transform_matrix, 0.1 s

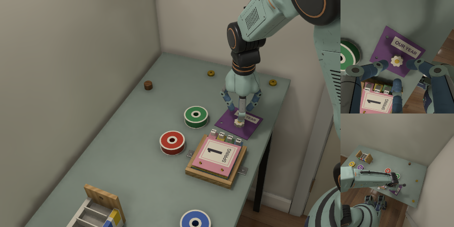R 182 -340 60, 0 0 -100, -84 55 0, 39, tips 0 -27 147, 24 14 146, -24 14 146. Base. Camera 283 425 816, 9 -71 -70, -100 -5 -8
matrix: -0.550 -0.835 0.002 0.182 -0.835 0.550 0.004 -0.340 -0.004 0.001 -1.000 0.060; gripper: 0.039; thumb: 0.000 -0.027 0.147; index: 0.024 0.014 0.146; middle: -0.024 0.014 0.146
base: 0.000 0.000 0.000

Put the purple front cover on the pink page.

matrix: -0.548 -0.836 -0.001 0.182 -0.836 0.548 0.000 -0.339 0.001 0.000 -1.000 0.059; gripper: 0.040
